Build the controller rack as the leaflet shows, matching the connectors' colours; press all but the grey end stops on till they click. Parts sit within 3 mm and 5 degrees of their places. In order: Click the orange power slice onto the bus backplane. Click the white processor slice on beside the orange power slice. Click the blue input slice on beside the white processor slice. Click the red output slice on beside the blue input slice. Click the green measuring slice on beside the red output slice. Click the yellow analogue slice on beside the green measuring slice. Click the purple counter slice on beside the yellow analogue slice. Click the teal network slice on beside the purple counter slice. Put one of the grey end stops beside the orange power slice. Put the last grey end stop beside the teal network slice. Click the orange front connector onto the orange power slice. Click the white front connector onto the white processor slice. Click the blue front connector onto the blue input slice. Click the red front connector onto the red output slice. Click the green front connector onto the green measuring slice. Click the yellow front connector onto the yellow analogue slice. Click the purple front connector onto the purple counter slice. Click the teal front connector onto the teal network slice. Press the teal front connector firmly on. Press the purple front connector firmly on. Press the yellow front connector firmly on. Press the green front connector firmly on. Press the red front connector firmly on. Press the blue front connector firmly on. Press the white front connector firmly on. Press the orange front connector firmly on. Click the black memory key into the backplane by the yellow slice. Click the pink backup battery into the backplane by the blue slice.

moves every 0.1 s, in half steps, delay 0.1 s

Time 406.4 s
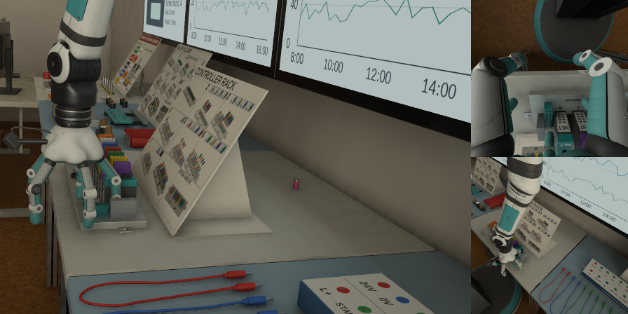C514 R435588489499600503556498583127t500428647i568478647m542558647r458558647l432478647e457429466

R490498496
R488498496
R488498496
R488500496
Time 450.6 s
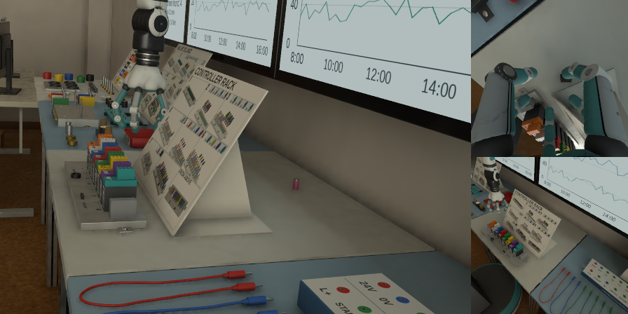C514 R449572600497600496544498410075t500455646i544486646m527537646r473537646l456486646e446408595

R534524506490542496500
R528524502490558494500
R520522498492558494500
R514522498496548496500
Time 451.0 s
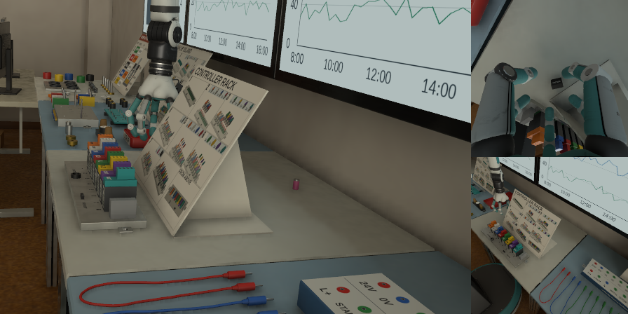C514 R456578602497599489514490402075t500455646i544486646m527537646r473537646l456486646e448415595

R506520496498534496500
R502516494498522496500
R500508496500512498500
hold
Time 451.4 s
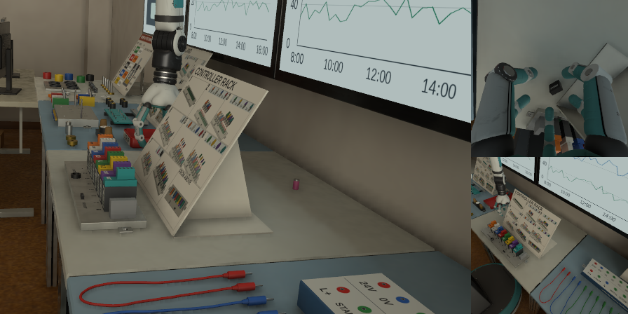C514 R459582601496599487486487402075t500455646i544486646m527537646r473537646l456486646e449420595

hold
hold
hold
R500512500
R502526504t500501500i499500500m499499500r501499500l501500500
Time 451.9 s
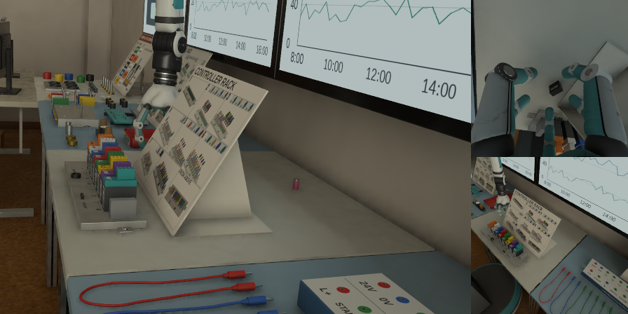C514 R459583601496599488484487402075t500455646i544486646m527537646r473537646l456486646e450420595

R502530502500502500500t500502500i497501500m498498500r502498500l503501500
R500526500t500507498i490503498m494492498r506492498l510503498
R500518498t500502500i498500500m499499500r501498500l502500500
R500510498t500502500i497501500m499498500r502497500l503501500
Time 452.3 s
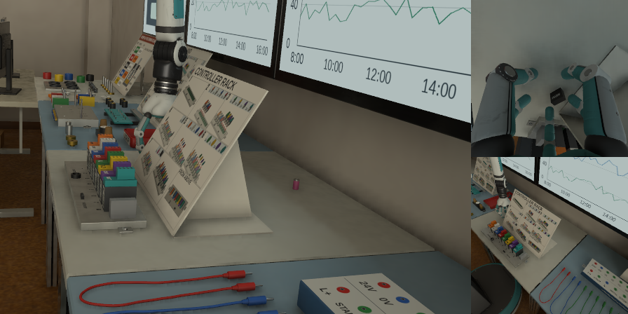C514 R459589602496599487484487402069t500457646i541487646m525534646r475535646l459487646e450426595

R500504498t500508499i490503498m494492498r506491498l510503498
Rt500501500i499500500m500499500r501499500l501500500
R498498498t500498501i503499501m501502501r498502501l497499501
Rt500499502i502499502m502504502r498503502l498499502
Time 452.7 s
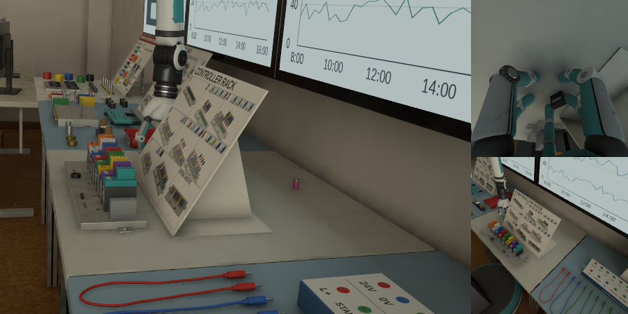C514 R459591602496599487484487402055t500463645i533489645m521529645r479528645l467489645e450428595

Rt500503501i498501501l502501501
Rt500505500r500501500
Rt500506500i495502500r500500499l505502500
Rt500505500i495502500l505502500
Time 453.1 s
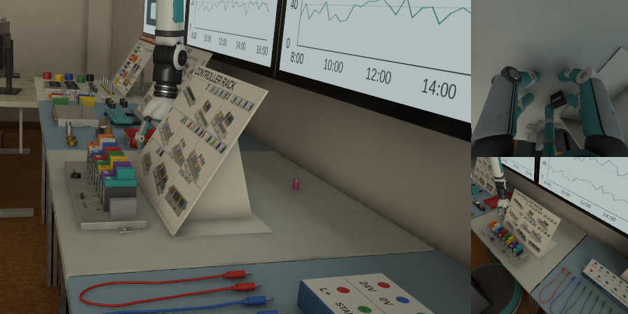C514 R459591602496599487484487402061t500463647i535489647m523533647r477531647l465489647e450428595

Rt500505498i493502498m495493498r506493498l507502498
Rt500502500i499500500m499499500r500500501l501500500
Ri499500500m498497500r502498501l501500500
Rt500502499i497501499m498497499r502498499l504501499
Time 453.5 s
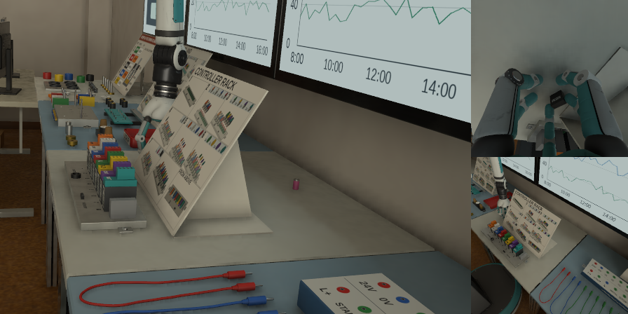C514 R459591602496599487484487402052t500469646i529491646m521529646r479528646l471491646e450428595

Rt500511496i485505494m491487495r509487494l515505494
Rt500516493i479507490m486482491r514482491l522507490
R498492498t500511495i485505493m489487493r511487493l515505493
R498486498t500491504i512496505m499505503r501505504l488496505
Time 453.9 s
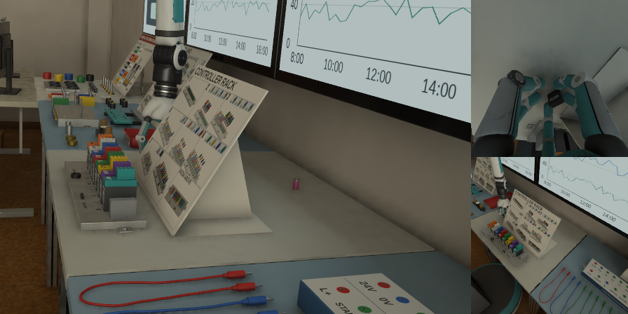C514 R459591602496599487484487402037t500478643i518494642m520521644r480520643l482494642e450428595

R500474498t500486506m499510505r501511505
R500468498m499512505r501513505
R498478498m498507502r502508502
Rm497504501
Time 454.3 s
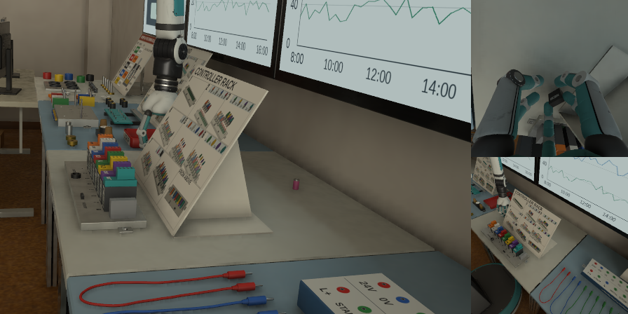C514 R459586602496599488484487402048t500470646i528491646m521526647r480526647l473491646e450423595

Rm496502500r503502500
Rm496500500r503500500
Rm496498499r504498499
R498494498500498500500t500502500i499500500m497496498r503496498l502501500
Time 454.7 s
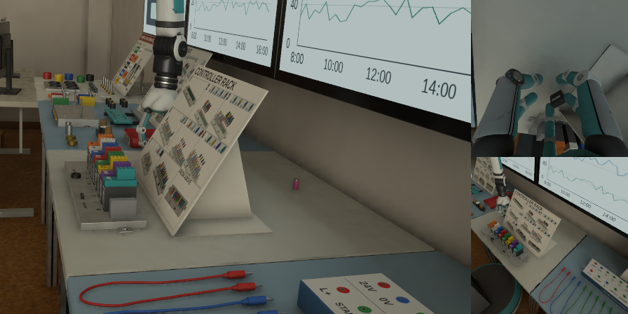C514 R459585602496599488484487402054t500468647i530490646m520530649r479530649l470490647e450423595

R490482500502492500500t500502499i498501499m496493497r504493497l502501499
R480466504504484500500t500507497i491503496m491487494r508488494l509503496
R462452504506472502500t500512495i484505493m487482491r513483491l516505493
R444446493508464504500t500514494i481506491m484481489r516482489l519506491
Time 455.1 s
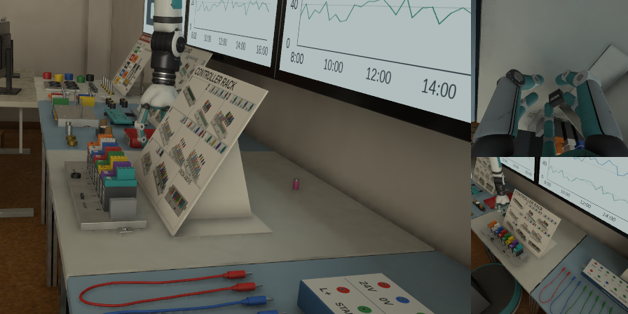C514 R457582603497599489490488401045t500471646i528491645m520524647r480524647l473491646e448419596

R444448471510472502500m485487490
R453452445510488502500t500491504i511497506m501507503r500507503l489496506
R465460424508496500500t500488506i517495509m501512505r500511505l483495508
R475466410506500498500i518495509m500514505r500513505l483495508
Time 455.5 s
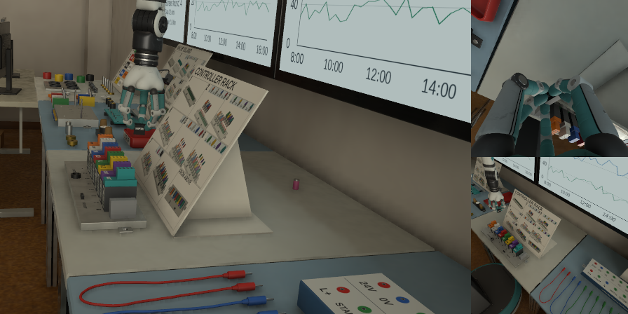C514 R446570598497600495509495401026t500482641i512495639m519512643r480512643l488496639e445406596

R477468398504486496500i507498503m498510503r502509503l493498503
R477468390504462496500i501500500m495508501r505507501
R477476388504444498500m494505500r506505500
R479484392502436498500m493502500r506502500
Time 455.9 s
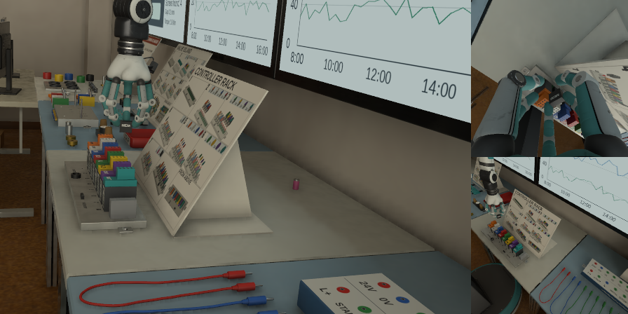C514 R441563576499600499523499403048t500472647i528491647m521527648r480527648l473491647e452400586

R481490398502434498500m493499499r507499499
R483494406500436496500m493497498r507497498
R483496412500438496500m492496497r508496497
R483498416498440496500m492495497r508495497
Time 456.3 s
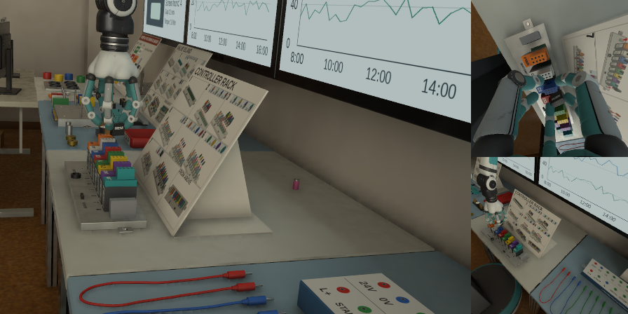C514 R438561554501600501565500424050t500471647i527491647m520529649r480529649l473491647e466402569

R483502418498444496500m491495497r509495497
R483506422498446496500m491494496r509495497
R487508428498448494500m490494496r510495497
R487510432498452492500r510495496
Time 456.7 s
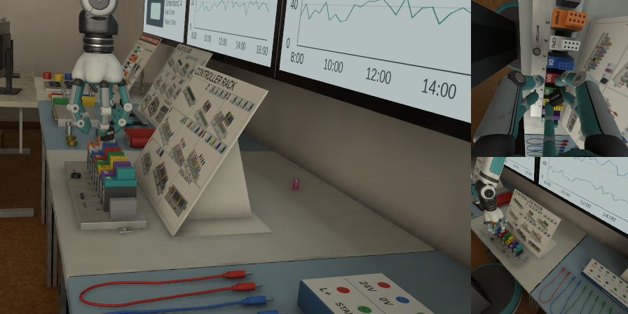C514 R434561536503600502591498459046t500471647i527491647m520526648r480526648l473491647e478408543

R487514436498456492500m489495496r511496496
R487520442498458492500r511496496
R487524446498458492500m488496496r512497496
R485532448498458492500
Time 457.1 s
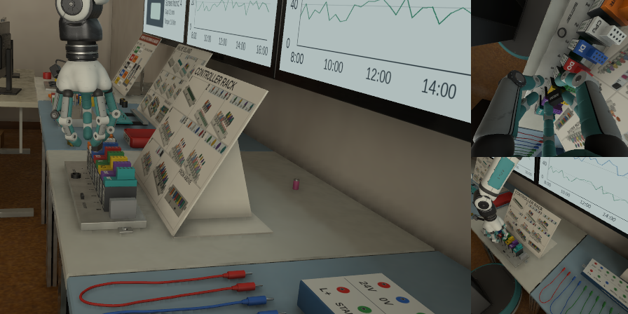C514 R432565522508600503599492492043t500471647i527491647m520523647r481523647l473491647e478416509

R483540450496458492500m487497496r513497496
R482550462496462492500
R486558478496468492500m486497496
R494550490498478494500m485497496r514498496
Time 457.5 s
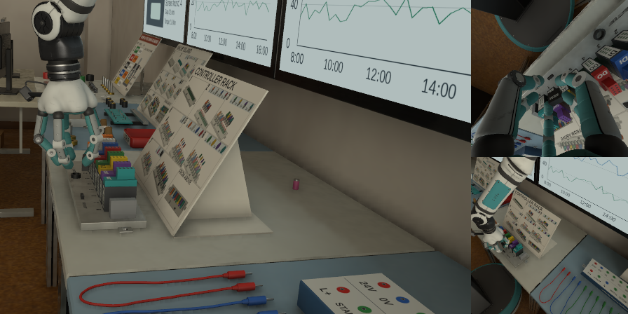C514 R429574512513599505596486523043t500471647i527491647m520523647r481523647l473491647e467426479

R502534500498490498500
R502518502m485497496r515498496
Rm484497496
R500500500500500498500m484497495r516498496
